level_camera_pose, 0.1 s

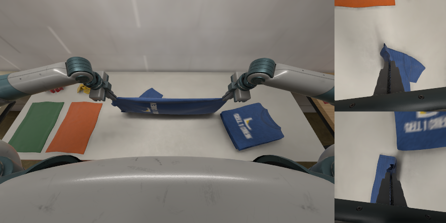R 326 548 373, 1 97 23, -1 23 -97, 4. L -302 547 377, 0 97 23, 1 -23 97, 3. Base. Head 0 62. Camera 1628, 0 88 47, 100 0 0
R581637343501597523499523403004 L424637344500597523501477597003 B500500500 E500500

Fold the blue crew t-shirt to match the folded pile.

R582645336501598522499522402002 L424645337500598521501479598002
